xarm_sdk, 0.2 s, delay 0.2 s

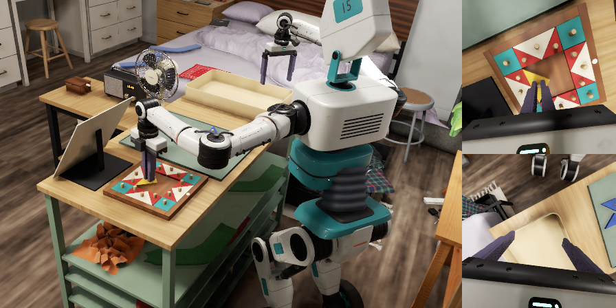R 544 -70 961, 0 0 -100, 0 100 0, 128. L 226 621 815, 0 0 -100, -93 -37 0, 10. Base. Camera -965 1003 1687, 74 -43 -52, -46 -89 8
right.set_servo_cartesian([544.1, -69.9, 961.4, 180.0, 0.0, 180.0])
right.set_gripper_position(850)
left.set_servo_cartesian([225.5, 621.1, 814.7, -179.9, -0.2, -68.0])
left.set_gripper_position(68)
base.move(0.0, 0.0, 0.0)

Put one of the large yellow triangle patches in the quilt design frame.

right.set_servo_cartesian([544.0, -69.9, 961.4, 180.0, 0.0, 180.0])
left.set_servo_cartesian([226.9, 621.7, 814.0, -179.8, -0.2, -68.0])
left.set_gripper_position(181)
base.move(-0.2, 0.0, 0.0)
